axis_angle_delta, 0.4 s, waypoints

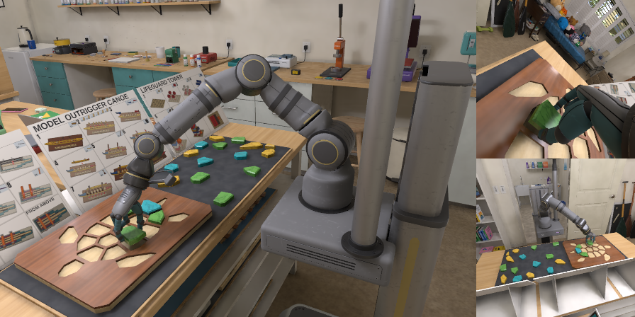R 458 334 59, 0 0 -100, 19 98 0, 27, tips 13 11 105, 12 62 105, 6 38 53. Base. Camera -116 824 589, 43 -79 -44, -89 -46 -4

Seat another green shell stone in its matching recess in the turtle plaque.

position: 0.0 -0.1 -0.5; rotation: 0.02 -0.46 0.89 0.2; gripper: 1.1; thumb: 0.1 1.5 -0.2; index: 0.2 -1.4 -0.3; middle: 0.0 0.0 0.0
base: 0.0 0.0 0.0
